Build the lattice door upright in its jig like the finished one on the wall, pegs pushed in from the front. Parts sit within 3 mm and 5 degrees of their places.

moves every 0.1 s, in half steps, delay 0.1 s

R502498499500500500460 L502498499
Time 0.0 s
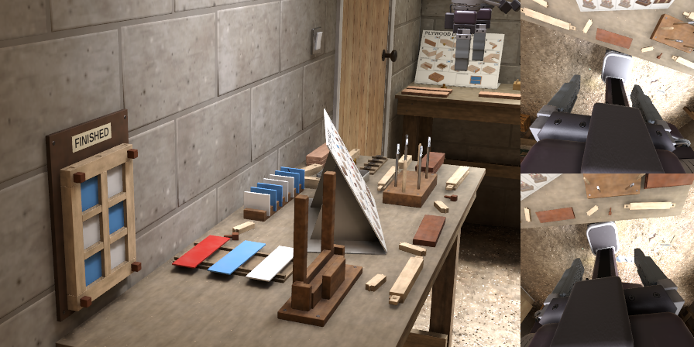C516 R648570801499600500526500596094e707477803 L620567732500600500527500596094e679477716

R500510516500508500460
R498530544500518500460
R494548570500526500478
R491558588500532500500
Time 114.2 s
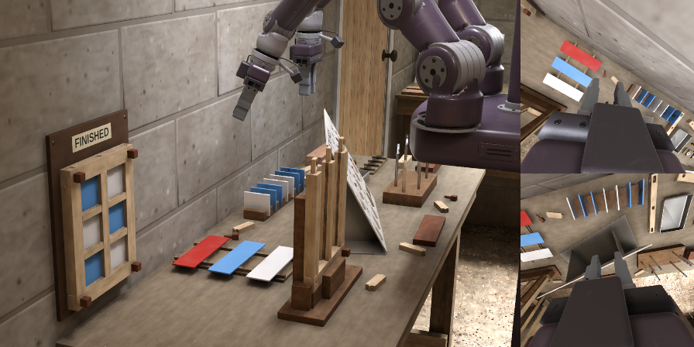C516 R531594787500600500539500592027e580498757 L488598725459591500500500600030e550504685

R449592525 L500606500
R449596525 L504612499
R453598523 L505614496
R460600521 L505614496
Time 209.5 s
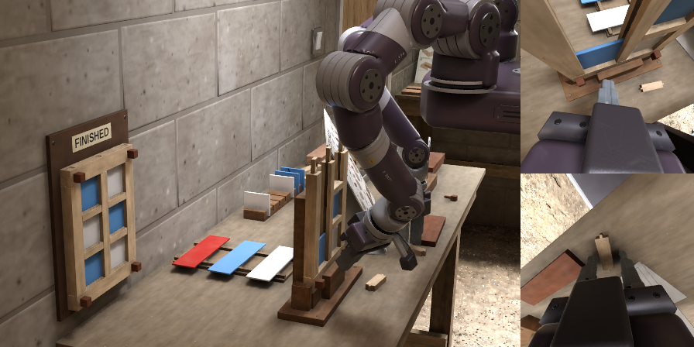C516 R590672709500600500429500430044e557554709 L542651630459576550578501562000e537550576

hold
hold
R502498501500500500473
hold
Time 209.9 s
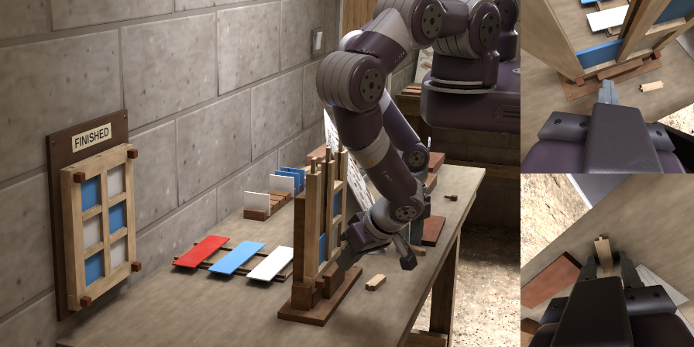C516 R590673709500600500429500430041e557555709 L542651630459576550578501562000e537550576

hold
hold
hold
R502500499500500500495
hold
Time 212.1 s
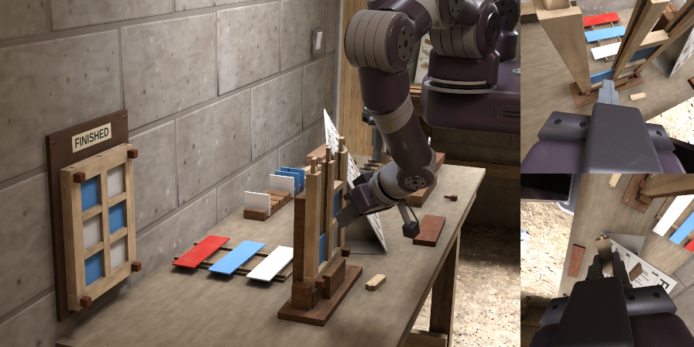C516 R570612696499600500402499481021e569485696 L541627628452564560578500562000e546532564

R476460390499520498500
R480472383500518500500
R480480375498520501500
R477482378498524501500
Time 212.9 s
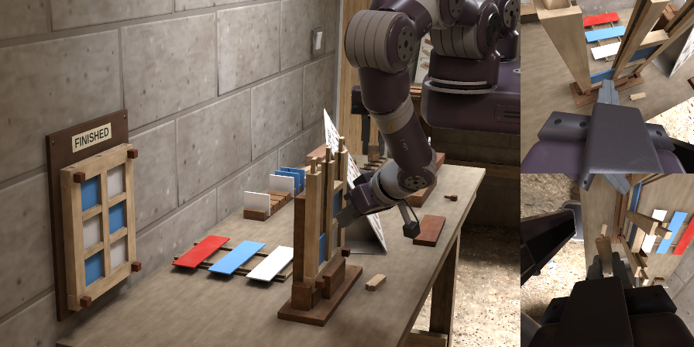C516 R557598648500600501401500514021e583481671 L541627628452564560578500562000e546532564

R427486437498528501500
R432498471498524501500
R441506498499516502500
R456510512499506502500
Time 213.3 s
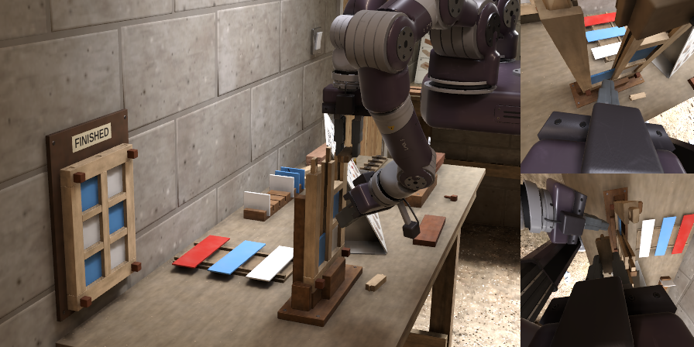C516 R542595634501600500406501534021e578489667 L541627628452564560578500562000e546532564

R476506511
R493500504
hold
hold
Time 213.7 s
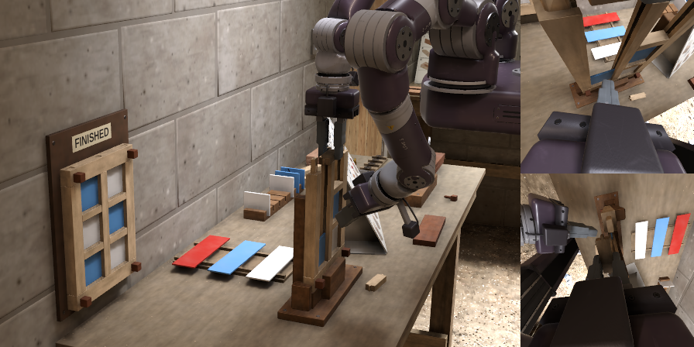C516 R536597636500600500407500536021e574492668 L541627628452564560578500562000e546532564

R495500504498500501500
R487502506496502501500
R486504508
R488506508
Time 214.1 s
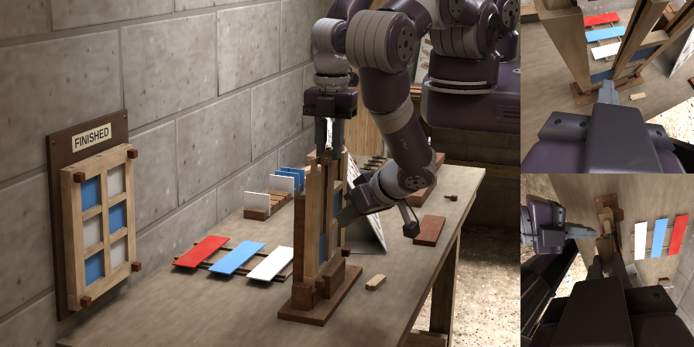C516 R534597636500600499407500537021e574492669 L541627628452564560578500562000e546532564

R495510504
R501514502
R502516501
R502516501
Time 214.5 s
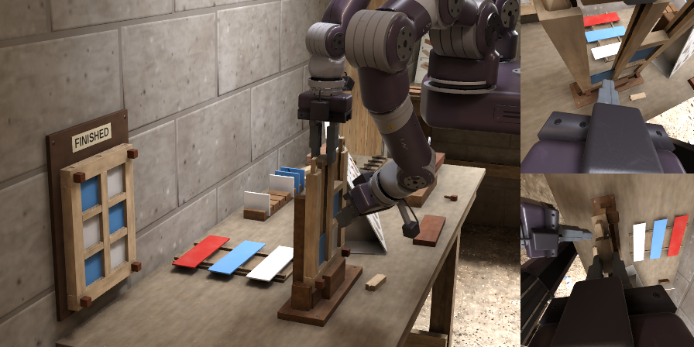C516 R532599637499600498407500537021e572494669 L541627628452564560578500562000e546532564

R502510501
hold
hold
hold
R502520501 L492498515
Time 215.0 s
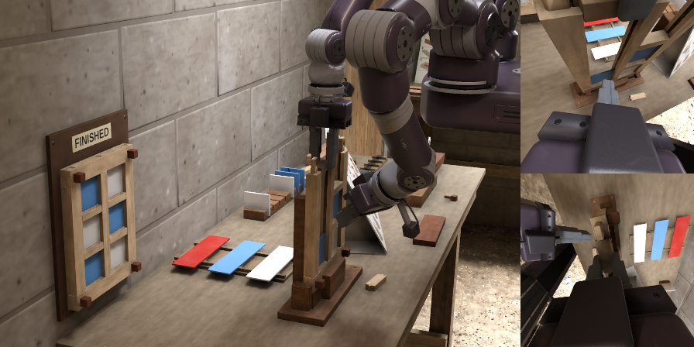C516 R532602637499600498407500537021e571496668 L541627628452564560578500562000e546532564

R502540501 L480500526
R501552502 L476502532498502501500
R501550502 L477500531
R502542501 L489500520
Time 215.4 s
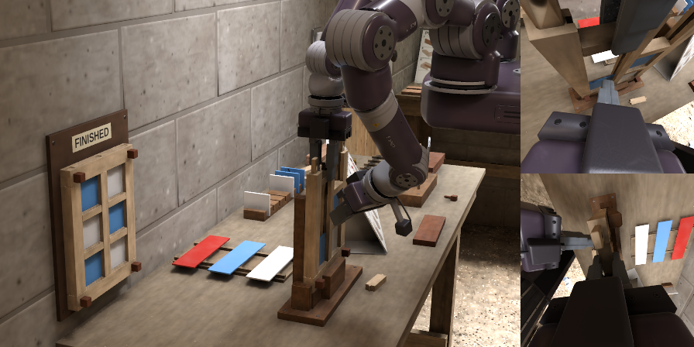C516 R532609637500600499407500537021e569501667 L537628632452564560579500562000e538533572

R505534503 L500498506
R504532501
R504530501501500502513
R502520501
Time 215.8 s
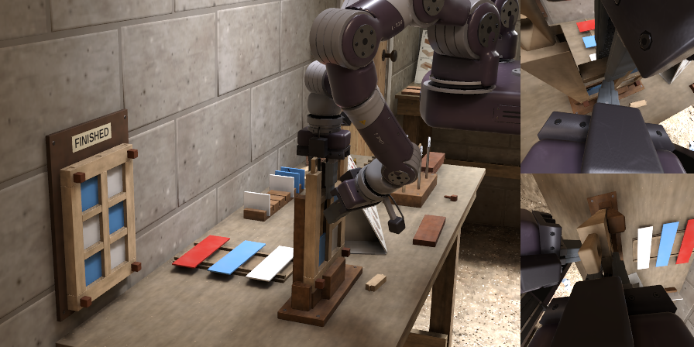C516 R532618637499600498407500537021e568507665 L535628634452564560579501562000e534533576

hold
hold
R504494501 L501500504
R504464499 L503518503
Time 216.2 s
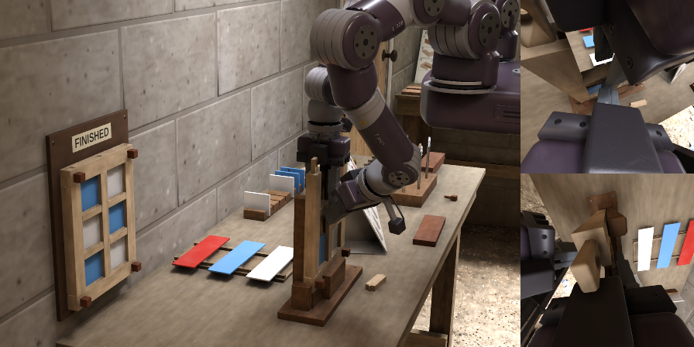C516 R532620637499600499407500537034e567509665 L535628634452565560579501562000e534533576

R502426499 L502540501
R502410501 L504550501
R502408501 L504550501
R502408501 L504542501
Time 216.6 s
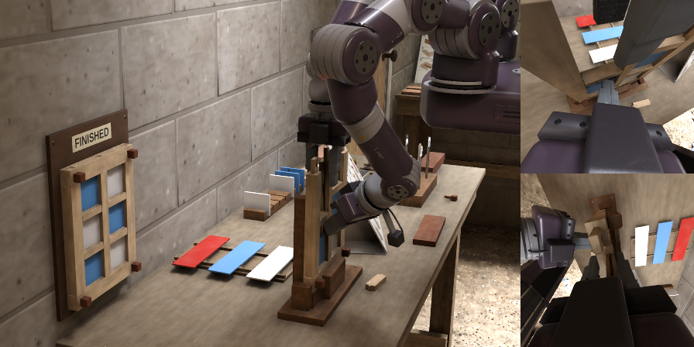C516 R532608637498600498407499537034e570500667 L535635634452564560579501562000e535540576

R502412501 L504534499
R502444501 L508520498
R502478501 L510508497
R502496501
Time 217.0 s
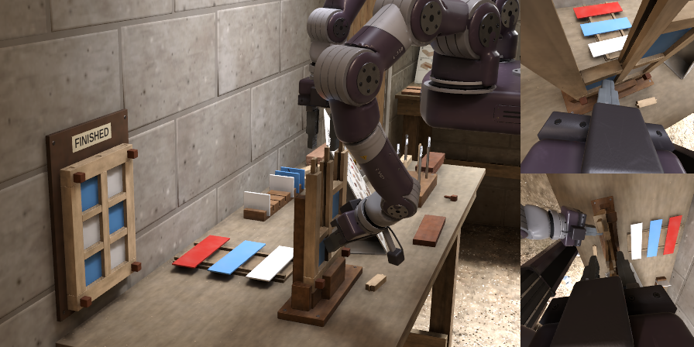C516 R532592637498600498407499537034e574489670 L536643634452564560579501562000e537548576

hold
hold
hold
R512478530500504500500 L519496495
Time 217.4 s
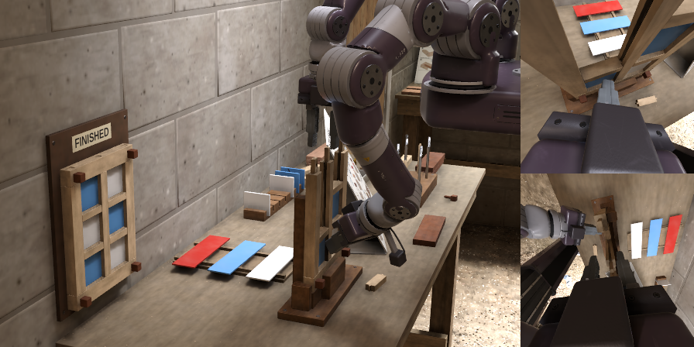C516 R532591637499600499407499537034e574490670 L536643634452564560579501562000e537548575

R523458560500510500500 L535490482499498498527
R534460584500520500500 L537464467493496491500
R538474601500528500500 L531438456486496481500
R539488612501534498500 L515422456477502469500
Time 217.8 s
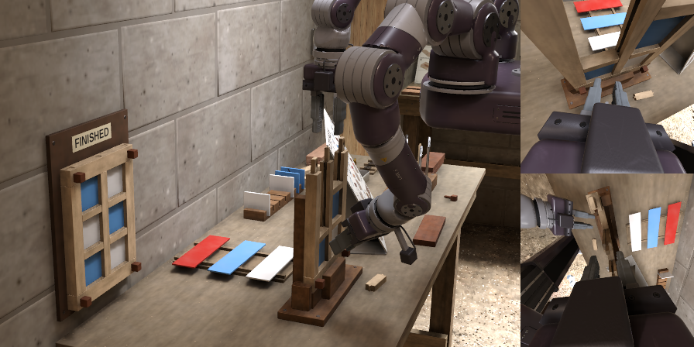C516 R536586647499600498410499544034e578481677 L541640629453567558578500563027e545544567

R538494616501540498500 L500414461467510462500
R536498615501544498500 L489412468458510462500
R538498614503546497500 L483410467450504468500
R540498609504544499500e510486528 L478412467444496478500e506334664
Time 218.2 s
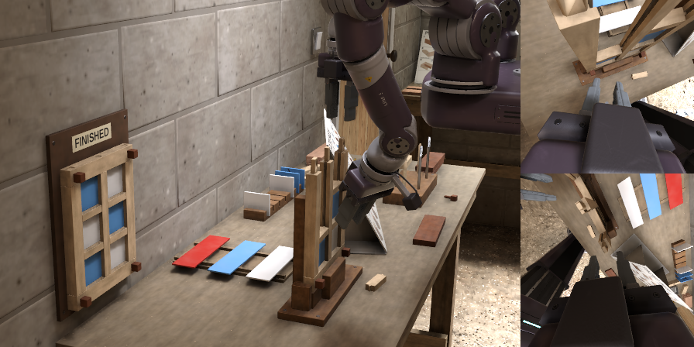C516 R544584671499600498426500568034e582472690 L542623620474587541579495561027e536509580

R542496609502544499500e515478554 L478412467444486484500e552356660
R543496611502544499500e516480560 L477412469457472487500e581380627
R541496611502540499500e516484560 L480416479476458488500e586410578
R538496608502540499500 L479422483493446489500
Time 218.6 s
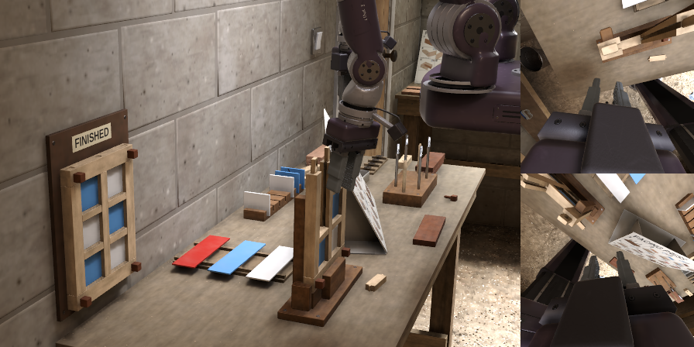C516 R552584694500600499452501588034e585467702 L537604613484599504572509569027e545478610

R538498608502542499500 L476426488504440493500
R538500608502546499500 L474426488507436494500
R538498608502548499500 L473424493507434494500
R538498608504548499500 L469420502505436495500
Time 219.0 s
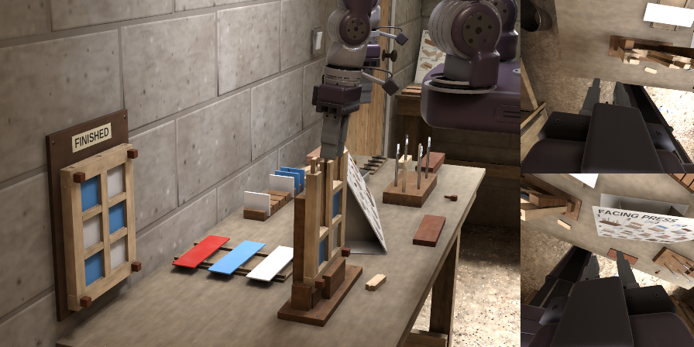C516 R560584717500600499481501598034e589464715 L532588610490599498538506592027e559465616

R540498609504548499500 L463414516505438495500
R539498605502546499500 L457418539505446495500
R536498602502544499500 L447424562504454493500
R531500589504538499500 L443444586504466493500
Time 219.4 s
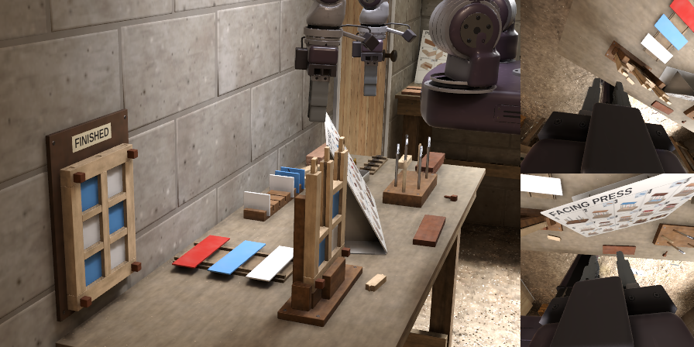C516 R568584739499600499516501599034e594464728 L525571613495600498494501600027e569458620

R524500572504532499500 L444464605503480495500
R514498544502518499500 L446480614501500496500
R507498517502506499500 L449492618501518498500
L453498617504528501500
